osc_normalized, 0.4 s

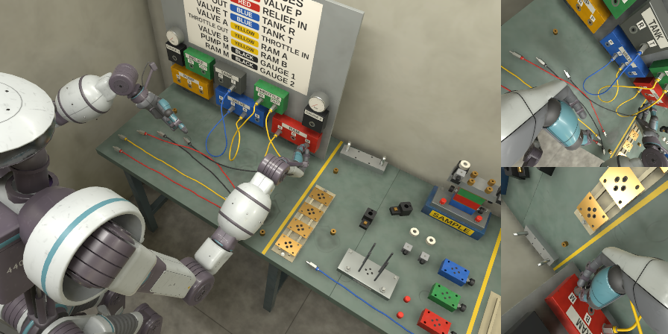R 838 -305 902, 97 23 -7, 0 -28 -96, 0, tips 21 51 152, 35 74 154, 8 59 152. L 587 60 1024, -7 -93 -35, -40 -30 87, 16, tips 22 -33 153, 23 -84 155, 9 -55 92. Base. Camera -67 -651 2067, 50 32 -80, 56 -83 2

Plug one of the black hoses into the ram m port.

[0.003, 0.002, 0.003, -0.051, -0.005, 0.000, 1.00, -0.004, -0.019, 0.011, 0.001, 0.011, 0.008, 0.000, 0.012, 0.008, 0.000, 0.000, 0.000, 0.000, 0.000, 0.000, 0.74, 0.000, 0.000, 0.000, 0.000, 0.000, 0.000, 0.000, 0.000, 0.000, 0.000, 0.000, 0.000]
